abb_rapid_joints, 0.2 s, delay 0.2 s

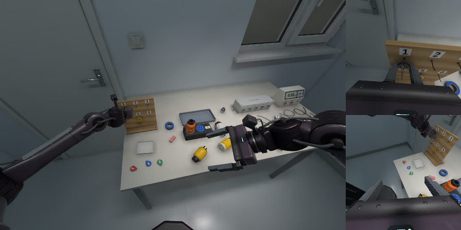R joints 8 66 3 136 -71 20 -122, 362 -124 307, 11 79 -61, 99 -10 5, 110. L joints 42 52 -52 97 -25 -54 -88, 667 288 189, 79 18 -59, 23 -97 0, 31. Torso joints 786. Camera 137 2 700, 71 2 -71, 2 -100 0
T_ROB_R: MoveAbsJ [8.3,66.0,3.4,135.6,-70.5,20.3,-122.0], vmax, fine, tool0;
T_ROB_R: g_MoveTo 110.0;
T_ROB_L: MoveAbsJ [41.8,52.2,-51.8,97.5,-25.1,-54.1,-87.9], vmax, fine, tool0;
T_ROB_L: g_MoveTo 30.8;
Set_torso [786.0];

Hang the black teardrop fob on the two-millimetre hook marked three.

T_ROB_L: MoveAbsJ [41.6,50.2,-46.9,96.4,-35.5,-54.7,-83.9], vmax, fine, tool0;
T_ROB_L: g_MoveTo 25.9;
